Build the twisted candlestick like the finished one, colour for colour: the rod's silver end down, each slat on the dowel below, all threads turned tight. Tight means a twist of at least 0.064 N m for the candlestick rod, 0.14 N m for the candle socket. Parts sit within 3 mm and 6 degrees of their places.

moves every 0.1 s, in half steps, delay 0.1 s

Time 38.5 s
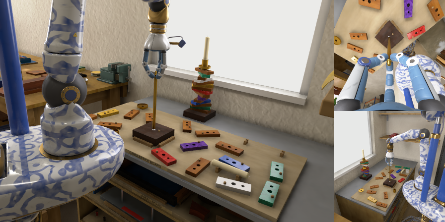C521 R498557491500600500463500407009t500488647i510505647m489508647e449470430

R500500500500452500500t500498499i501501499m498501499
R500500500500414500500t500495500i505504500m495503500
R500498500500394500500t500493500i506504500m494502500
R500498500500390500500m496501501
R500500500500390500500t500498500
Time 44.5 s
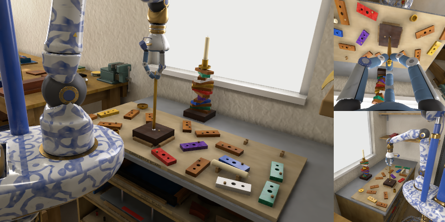C521 R498557491500600499457500590006t500489646i509505647m490506646e450470431

R501498498500610500500
R503498499500610500500
R503498499500610500500
R500498500501610498500
R500498500501610498500
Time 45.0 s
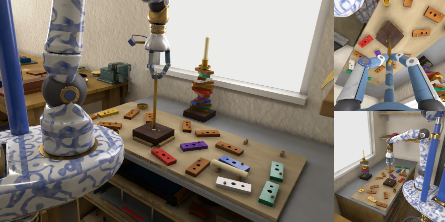C521 R498557491500600499555501583006t500489646i509505647m490506646e450470431

R501498498500612500500
R501498498500610500500
R501498498500610500500
R501498498501610498500
R501498498501610498500
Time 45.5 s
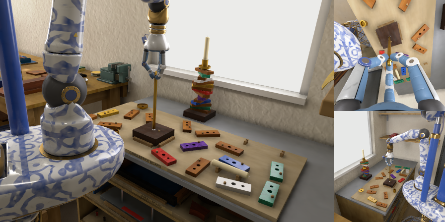C521 R498558492500600499599500487006t500489646i509505647m490506646e450470431

R501498498500610500500
R501498498500610500500
R501498498500610500500
R499498497500612500500
R498498499500610500500
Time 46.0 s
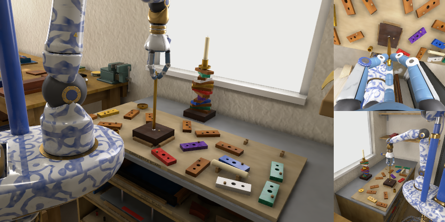C521 R498558491500600499541500409006t500489646i509505647m490506646e450470431

R498498499501610498500
R498498499501602498500
R500498500500566500500
hold
R500498500500504500500t500514492i481492487m518489488
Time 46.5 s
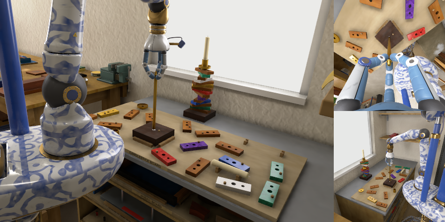C521 R498558491500600500464500407006t500489646i509505647m490506646e450470431

Rt500511494i484493490m515490490
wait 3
R498496499
hold
hold
Rt500509495i488495493m511493493
Rt500503499i496498498m504497498
R500496500500498500500t500499500i501500500m499500500
R500498500500490500500t500499500i501501500m499501500
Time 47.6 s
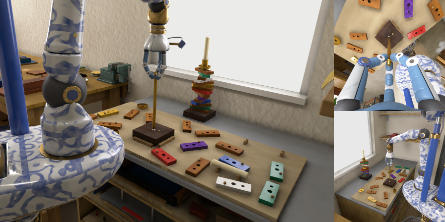C521 R498558491500600500462500407008t500488647i510505647m489506647e449470431

R500498500500454500500t500498500i501501500m499501500
R501498498500414500500t500498499i501501499m498501499
R501500498500394500500t500495499i505503499m496503499
R498500499500392500500t500494500i506504500m495503500
R500500500500390500500i505503500
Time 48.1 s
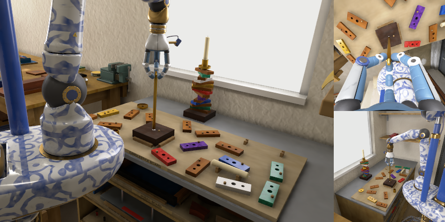C521 R498557491500600500515500401014t500485646i512507646m486508646e449470431

R500500500500390500500
R500500500500388500500
R500500500498390499500
R500498500498390499500
R500498500499390502500
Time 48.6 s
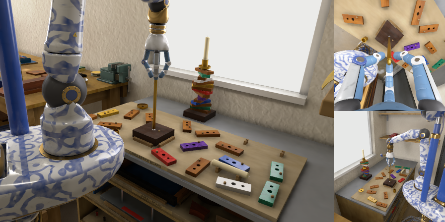C521 R498557491500600500592500461024t500480647i517510646m483510647e449470431

R500500500499390502500
R500500500500390500500
R500500500500390500500
R500500500500392500500
R501500498499390502500
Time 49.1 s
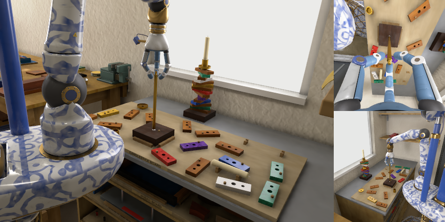C521 R498557491500600500582500558024t500480647i517510646m483510647e449470431

R501500498499390502500
R500500500500388500500
R500500500500390500500
R500498500500390500500
R500498500500390500500
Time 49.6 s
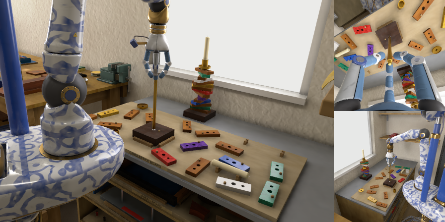C521 R498557491500600500493500600024t500480647i517510646m483510647e450470431

R500500500500390500500
R500500500500390500500
R500500500500388500500
R500500500500388500500
R500500500500390500500
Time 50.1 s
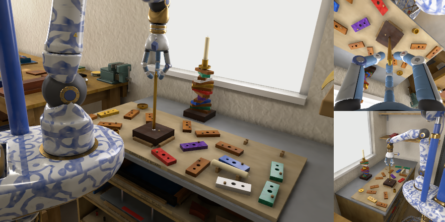C521 R498557491499600500407500537024t500480647i517510646m483510647e450470431

R500500500500392500500
R500498500500390500500
R500498500500398500500
R500500500500434500500
hold
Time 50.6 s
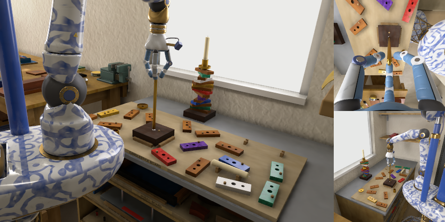C521 R498557491499600499416499446024t500480647i517510646m483510647e450470431

hold
hold
Rt500505500i496498500m505497500
hold
Rt500506500i496498500
Rt500505500i496498500m505497500
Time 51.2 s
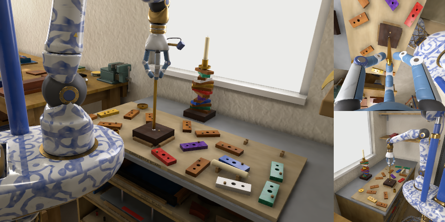C521 R498557491500600499418499443018t500484647i515509647m486508647e450470431

Rt500505500i496498500m505497500
Rt500505500i496497500m505497500
Rt500501499i496497500m500500499
Rt500504498i496498498m506496497
Rt500511494i488493492m514492491
Rt500514493i485492490m518489489
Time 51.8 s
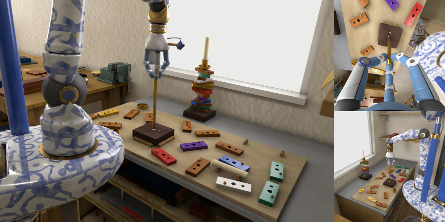C521 R498557491500600499418499443008t500488647i510506647m489506647e450470431

hold
Ri486492491
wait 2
R498498499500524500500
R498498499500566500500
R501498498500598500500
R501498498500610500500t500514492i484491489m518489488
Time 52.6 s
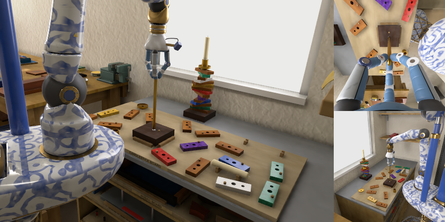C521 R498557491499600499404499471007t500489647i510505646m490506647e450470431

R500500500500610500500t500516491i482490487m520488486
R500498500500612500500t500517490i480489486m522487484
R500498500500610500500
R500498500498610499500
R500498500498610499500m522486485
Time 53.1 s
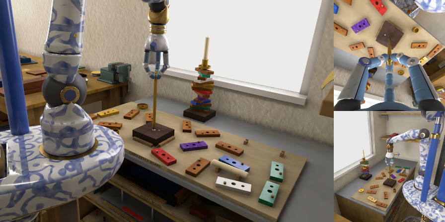C521 R498557491500600499433500574006t500490646i510505646m490506647e450470431

R500498500500608500500
R501498498501610498500
R501498498500610500500
R500498500500612500500
R501498498500610500500
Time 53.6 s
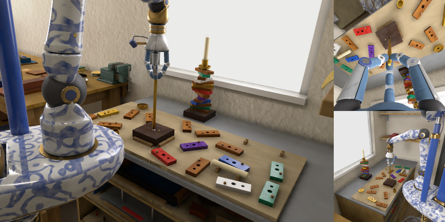C521 R498558491500600499517501598006t500490646i510505646m490506647e450470431

R501498498501610498500
R500498500501610498500i479490486m521486485
R500498500500610500500
R501498498502612501500
R501498498502610501500
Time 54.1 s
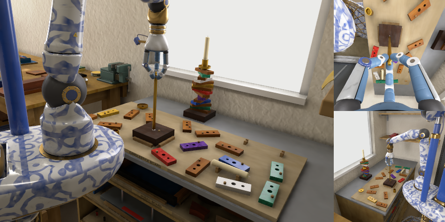C521 R498558491500600499596501527006t500489646i510505646m491506647e450470431

R501498498500610500500
R501498498500612500500
R501498498501610498500
R500498500501610498500i478491486
R500498500500610500500
